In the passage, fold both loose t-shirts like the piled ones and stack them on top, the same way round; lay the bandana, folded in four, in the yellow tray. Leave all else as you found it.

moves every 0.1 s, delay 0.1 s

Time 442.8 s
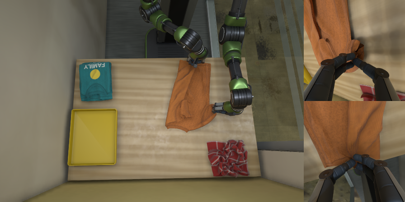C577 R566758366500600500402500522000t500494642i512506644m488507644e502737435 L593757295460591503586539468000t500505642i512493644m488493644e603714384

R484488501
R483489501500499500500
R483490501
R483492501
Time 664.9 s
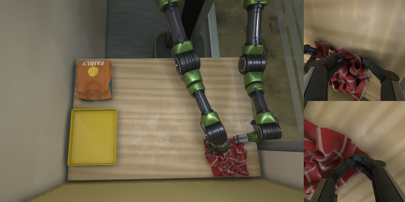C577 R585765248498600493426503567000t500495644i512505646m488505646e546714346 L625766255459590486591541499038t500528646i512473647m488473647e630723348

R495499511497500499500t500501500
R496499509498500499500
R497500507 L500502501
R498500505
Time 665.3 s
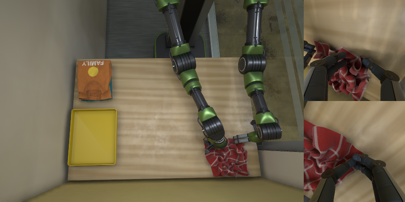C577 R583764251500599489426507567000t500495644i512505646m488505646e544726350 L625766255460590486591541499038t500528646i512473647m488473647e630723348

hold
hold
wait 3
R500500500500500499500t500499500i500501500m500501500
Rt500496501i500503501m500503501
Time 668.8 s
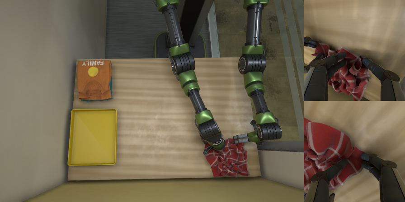C577 R585768250507599493426510567031t500475646i512523647m488523646e543723349 L625766255459590486591541498039t500528645i512473647m488473647e630723348

Lt500503501
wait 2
R498502502m500501500 L499502503
R494502505 L499502506
R490503508i500501500 L499503508
R488503510m500502501 L499503510
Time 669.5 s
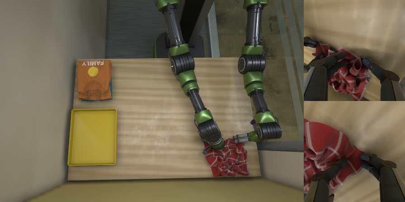C577 R584768251507599493426510567030t500475646i512523646m488523646e542726350 L625766256460590486591541498039t500529646i512473647m488473647e629725349

R488503511 L498503511
R489503510i500503501 L498503511
R489504510m500503501 L498503510
R488504510m500504501 L498503510
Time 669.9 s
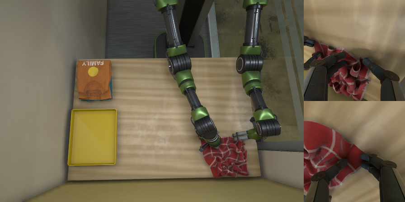C577 R580768254507599492426511567030t500475646i512523646m488522646e540731352 L624766259460590485591541498039t500529646i512473647m488473647e629729351

R488504511i500503501 L498503510
R488504511 L499503510
R488504511i500504501m500505501 L499504510
R488505510m500505502 L499504510
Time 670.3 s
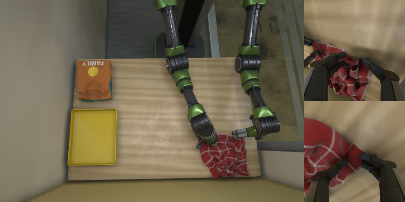C577 R576768257507599492426511567030t500475646i512523646m488522646e538736354 L624766262460590486591541498039t500529646i512473647m488473647e629732353

R488505510 L498503511
R488505510m500505502 L498503511
R488505511i500504502 L498503510
R488505511i500505502m500506502 L498504510
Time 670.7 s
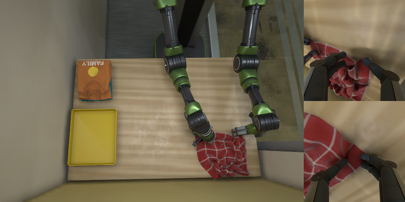C577 R572768261507599492426511567030t500475646i512523646m488522646e536741357 L624766265460590485591541498039t500528646i512473647m488473647e629737355

R488505511m500507502 L498504510
R488505511 L498504510
R488505511 L499503510
R488505511 L499503511
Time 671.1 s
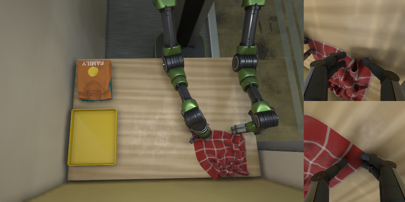C577 R568768264507599492426511567031t500475646i512523647m488523647e534744359 L623766268460590485591541498038t500528646i512473647m488473647e629739357

R490505509m500507502 L499504509t500503500
Ri500505501
R497505503
Ri500505501 L499503502
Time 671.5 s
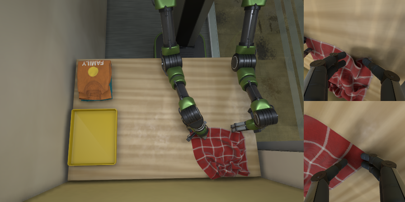C577 R566768266507599492426510567031t500475646i512524647m488523647e532746361 L623766270460590486591541498038t500528645i512473647m488473647e629741359

Ri500505501 Lt500503501
Rm500507501
L499503501
hold
R499506501e499498502 Le500496501
Re499495503 L499504501e500494502
Rm500505502e498492504 Le500492503
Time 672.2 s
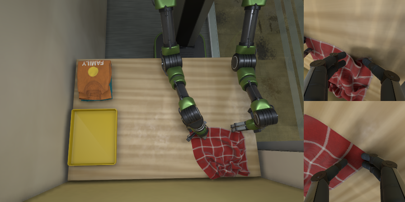C577 R566768266507599493426510567033t500475646i512525647m488525646e532746361 L623766270460590486591541498038t500528645i512473647m488473647e629741359

Rm500504502e498492505 Lt500503501e500491504
Re498490505 Le500489504
Ri500503501e498488506 Le500488504
Rm500503501e498486506 Le500486505
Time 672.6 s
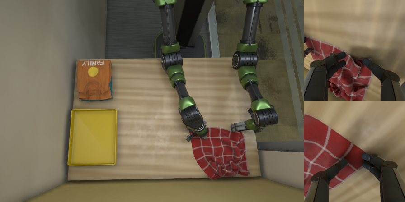C577 R566768266507599493426510567033t500475646i512525647m488525647e532743362 L623766270460590486591541498038t500528645i512473647m488473647e629738360

Ri500502501e498485506 Le500484505
Re498483506 Le500483505
Rm500503501e498482506 Lt500503501e500482505
Re498481506 Le500481505
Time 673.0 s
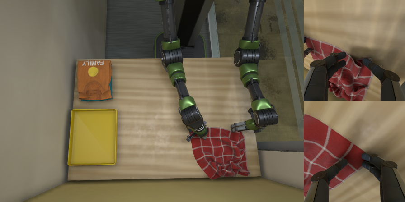C577 R565768266507599493426510567033t500475646i512525647m488525647e532737364 L623766270460590486591541498039t500528645i512473647m488473647e629732362

Ri500502501e498481506 Le500480505
Ri500501501m500502501e498480505 Le500480504
Re499480504 Le500480504
Re499480504 Le500479503
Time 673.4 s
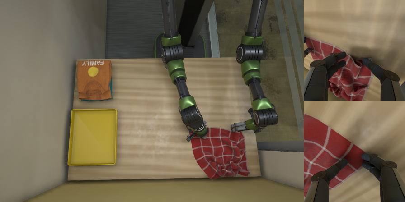C577 R565768266507599493426510567032t500475646i512525647m488525647e531729365 L623766270460590486591541498038t500528646i512473647m488473647e629725363

Rm500502501e499479504 Le500479503
Re499478503 Le500478503
Re499477502 Le500477502
Re499478502 L499504501e500477501
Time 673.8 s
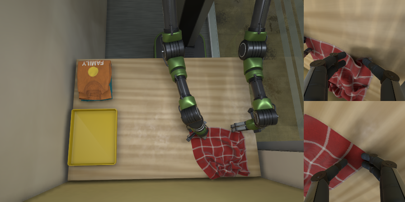C577 R565768266507600493426510567032t500475646i512524647m488525647e531721366 L623766270460590486591541498038t500528646i512473647m488473647e629717364

Ri500501501m500501501e499480501 Le500480501
Re499483501 Le500483500
Re499486501 Le500486500
R500505501i500501500e499489500 Le500488500
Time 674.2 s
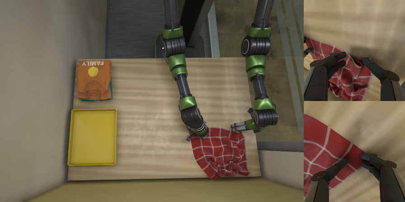C577 R565768266507600493426510567032t500475646i512524647m488524647e531713366 L623766270460590486591541498038t500528646i512473647m488473647e629710365

Re499492500 L499503501
hold
Rm500501500
hold
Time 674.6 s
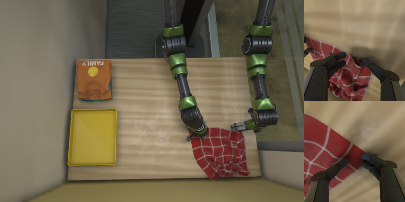C577 R565768266507600493426510567032t500475646i512524646m488524646e531710366 L623766270460590486591540498038t500528646i512473647m488473647e629706365

hold
R498504502i500500501 L499503502t500504501
R495504505 L499503505
R492503507 L499503509
R490503509m500502501 L498503511
R490503509i500503501 L498503512
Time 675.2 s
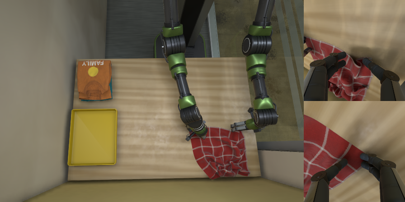C577 R564768267507599493426510567030t500475646i512521646m488523646e530711368 L623766271460590486591541498039t500528646i512473647m488473647e629708366

R490503509i500504501 L498503511
R490504509 L498504511
R490504509i500505501m500503502 L498504511
R490504509 L498503511
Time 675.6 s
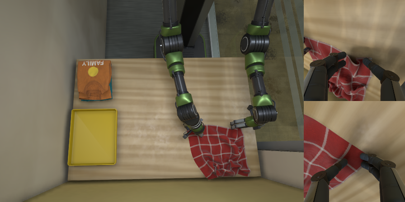C577 R561768270507599492426510567030t500475646i512522646m488522646e529714371 L623766274460590485591540498039t500529646i512473647m488473647e628711369

R490504509i500505501m500504502 L498504512
R490504509i500505501m500505501 L498504511t500503500
R490504509m500506501 L498503511
R490504509i500505501m500506501 L498503511
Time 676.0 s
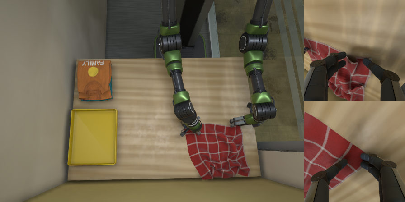C577 R557768273507599492426510567030t500475646i512523646m488522647e527718374 L622766278460590485591540498039t500529645i512473647m488473647e628714373

R490505510m500506501 L498503511t500503501
R490504509 L499503511t500502501
R490504509 L499504511
R490504509 L498504510
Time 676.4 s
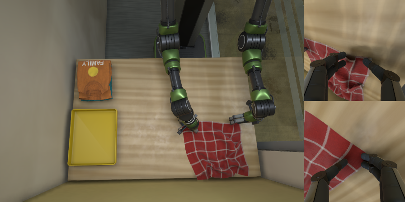C577 R554768275507599492426510567031t500475646i512524646m488523646e525719376 L622766281460590486591541498039t500529645i512473647m488473647e628716375

R490504509 L498503510
R490504509 L498503511
R491504510 L498503511
R492504509m500505502 L499504510
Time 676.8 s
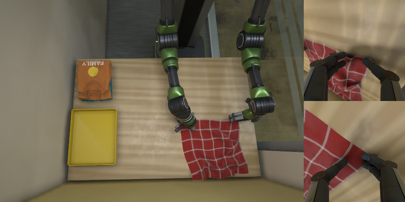C577 R551768278507599492426510567032t500475646i512524646m488524646e524721379 L621766284460590486591540498038t500528646i512473647m488473647e628718378

hold
hold
Ri500503501
Ri500502501
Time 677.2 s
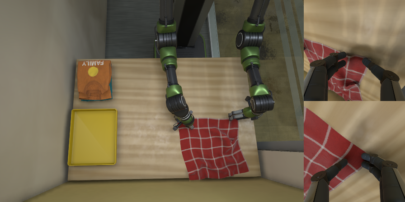C577 R549768279507599493426510567032t500475646i512525647m488524647e523722381 L621766286460590485591540498038t500527645i512473647m488473647e628720380

Rm500504501
L499503502501500500500
Ri500502501 L499503502502499499500t500504501
L498504501503498498500i500501500m500501500
R499504501501500500500i500501501 L498504500503496496500
R499504501501500501500 L498503500504494495500
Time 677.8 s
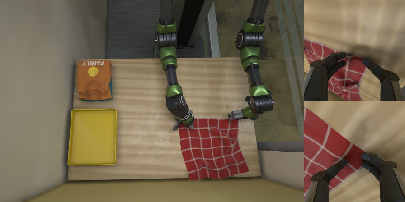C577 R549768279507599493426510567032t500475646i512525647m488524647e523722381 L621766286461591486592539500038t500528646i512473647m488473647e627719379

L498503500505493494500
R500503502501500501500 L499503500506493494500
R500503502501500501500 L499503499506492494500t500504500
R500503501501500501500 L499503499505492493500t500503500
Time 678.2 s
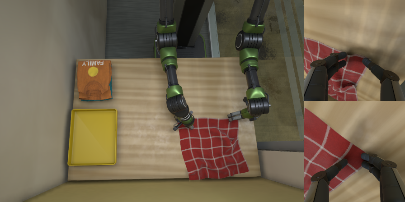C577 R549768280506600494426508567032t500475646i512524647m488524647e523722380 L621767285469595489594532510038t500528646i512473647m488473647e625716375

R500503501501500501500 L499503499505491493500
R500504501501500501500m500503501 L499503499505491493500
R500503501501500501500 L499502498505491494500
R500503501501500501500 L500502498504491494500t500501501
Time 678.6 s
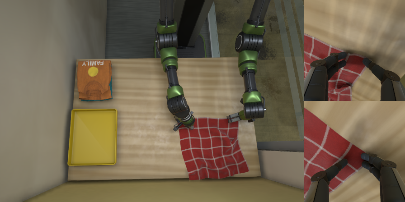C577 R549768279504600495426506567032t500475646i512524647m488525647e524721379 L621767285478597493595523522038t500529645i512473647m488473647e623712370

R500504501501499501500 L499502498504491494500
R500504501501499501500 L499503499503491494500t500499500i500501500m500502500
R500503501502500502500m500502501 L499503499503491494500t500498500m500501500
Ri500502500 L500502499503491493500
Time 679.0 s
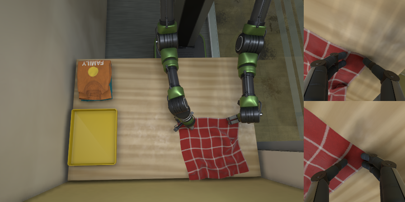C577 R549768279503600497426504567032t500475646i512524647m488525647e524721379 L621768284486599495593515532038t500529646i512474647m488474647e621708367

R500504501502500502500 L500502498503491493500
L499502498503492493500t500499500
R500503502501500502500 L499502499502493493500
R500503501501500502500m500501500 L500502499502494494500
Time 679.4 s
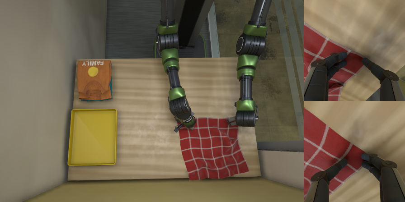C577 R549769279501600499426501567032t500475646i512524647m488524647e525720377 L621768283495600498590506543035t500527646i512474647m488474647e619703362

R500503501 L500502500501496496500
R500503501501500501500 L501501500501497497500
Ri500499500 L500501501
hold
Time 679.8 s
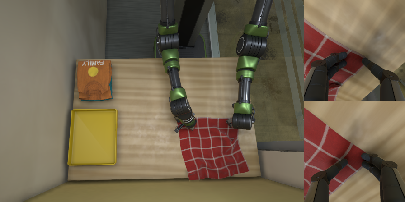C577 R549769279499600500426499567032t500475645i512525647m488525647e525719377 L621769283501600500588500548035t500527646i512474647m488474647e617698359

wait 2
Rm500500501
Rm500499500 L500502501
R500504502 L500503501499500501500
R500505501501500501500 Lm500500499
L501503501499500501500
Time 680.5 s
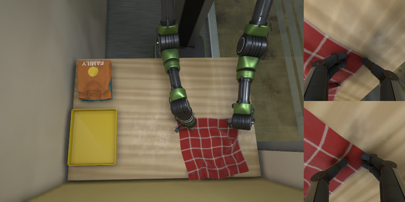C577 R549769279499600500426499567032t500475645i512524647m488524647e525719376 L621769283501600499587500549034t500527646i512475646m488475647e617698359

Lm500499500
R499504502501500501500t500500501 L501503501499501501500
hold
L500503501500500501500
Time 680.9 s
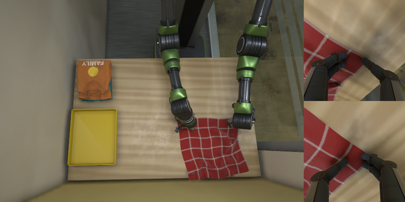C577 R549769279498600501426498567031t500475645i512524647m488524647e525719376 L621769283500600499588501548035t500526645i512475646m488474646e617699360

Lt500501500i500499500
hold
hold
R500505502
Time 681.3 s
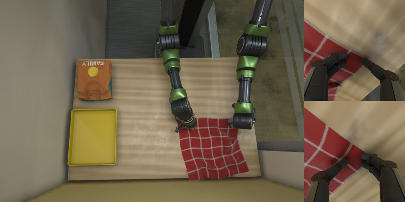C577 R549769279498600501426498567031t500475646i512524647m488524647e525719376 L621769283499600499588501548035t500526645i512475646m488474646e618699360

Li500499501
Lt500501501
hold
R499506502
hold
hold
Rt500499500 Lt500502500
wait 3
R500505502t500501500i500498500m500498500 Lt500499500i500501500m500501500
R500505501t500506499i500495499m500495499 Lt500493499i500506499m500505499
R501505501t500511497i500491498m500491498 L499504500t500486496i500511497m500510497
R501505501t500517494i500487496m500486496 L498503500t500479492i500517495m500516495
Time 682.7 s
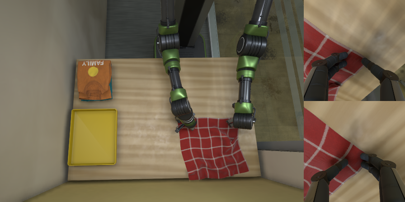C577 R549769279498600501426498567022t500480644i512520646m488520646e525719376 L621769283499600499588502548025t500521644i512479646m488478645e618699360

R501504501t500517493i500486495m500486495 L498502500t500481492i500516495m500516495
R502503500t500511496i500491497m500491497 L498501500t500489496i500511497m500510498
R502502500t500504500i500496500m500496500 L498501500t500497501i500505500
R502502500t500498503i500500502m500500502 L498502500t500515508i500488505m500490505
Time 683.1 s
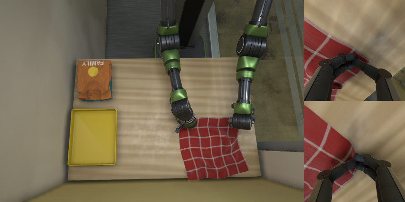C577 R550770279498600502426497567000t500494639i512508642m488508642e526719376 L620770283499600499588502548000t500504638i512494642m488492642e617699359

R502503500 L498502501t500513507i500490505m500491505
R502505500t500497503i500501502m500501502 L498503501t500511505i500490504
R502505500 Lt500504502i500497502m500497501
R502505500t500497502 L498505501t500499500i500501500m500501500
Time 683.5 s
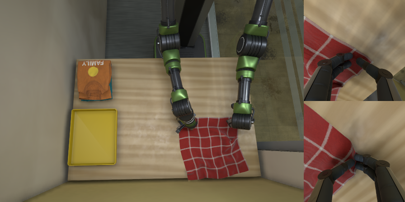C577 R550770279497600501426497567000t500493642i512508644m488508644e526718375 L619769282499600498588502548009t500513643i512488645m488486645e617698359

R502506500t500500501i500499501m500499501 L498505500t500494498i500504499m500505499
R502506500 L498504500t500489495i500509497m500509497
R502505500t500503499i500496499m500497499 L498504500t500484493i500513495m500513495
R502505500t500506498i500495499m500495499 L498503501t500487494i500511496m500511496
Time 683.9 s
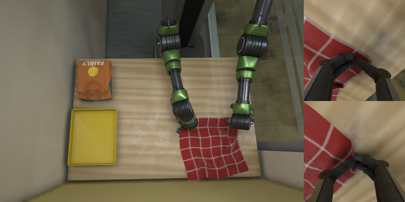C577 R551769278497600501426497567000t500493642i512508644m488508644e526718375 L619770282499600498588502548000t500505640i512493643m488492643e617697358

R503505500t500510496i500491497m500491497 L498502500t500490496i500509497m500509497
Rt500510495 L498502500i500508497
R502505501t500514493i500488495m500488495 Lt500509506i500494504m500494504
R502504501t500514492i500488495m500487495 L498502500t500506506i500497504m500497504
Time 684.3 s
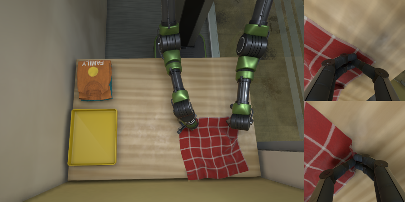C577 R551769278497600501426497567000t500494642i512506644m488507644e527717374 L618770282499600499588502548000t500502640i512497642m488496643e616696358

Rt500514492 L498503501m500498504
R502505501t500514492 Lt500501503i500500502m500500502
Ri500488494 Lt500499502i500502502m500502501
L500504502t500498501m500503501
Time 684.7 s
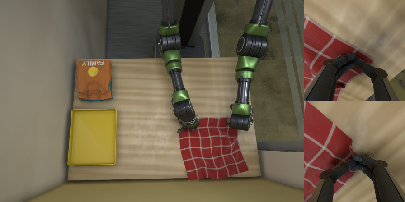C577 R552769278497600501426497567000t500495642i512506644m488506644e527717374 L618769282499600498587502548000t500505644i512496646m488496646e616696358

Lt500497501i500504501m500504501
Lt500496498i500503498m500504498
R500505501 Lt500486493i500511495m500511494
Lt500478487i500517491m500518490
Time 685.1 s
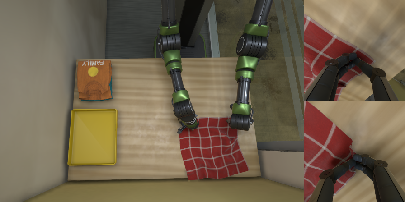C577 R552769278498600501426497567000t500495642i512506644m488506644e527717374 L618769282499600498588502548000t500503645i512497646m488497647e616696358

Lt500478486i500518490m500519490
hold
Lt500480488i500517491m500517491
Lt500481489
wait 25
R500504501 L500503501
R500502501 L500501501
R500499501501500500500 L501499501
